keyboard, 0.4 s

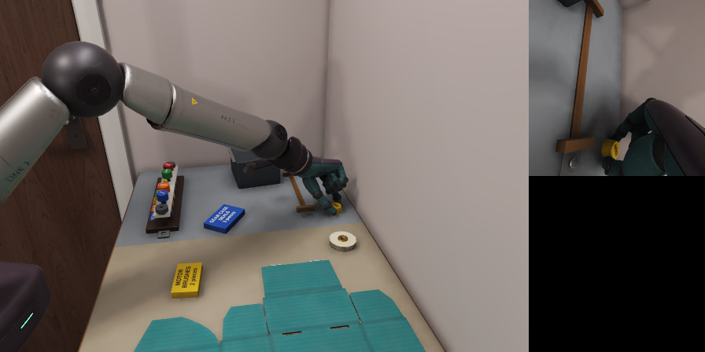R 144 468 771, 48 83 -28, 50 0 86, 10, tips 15 28 124, 15 62 125, 7 44 65, -10 41 57, -22 41 53. Base. Camera 483, -1 45 89, 100 3 0

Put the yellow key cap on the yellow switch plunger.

> a17 r43 w3 e2 x10 middle 0 1 0 ring -1 1 -1
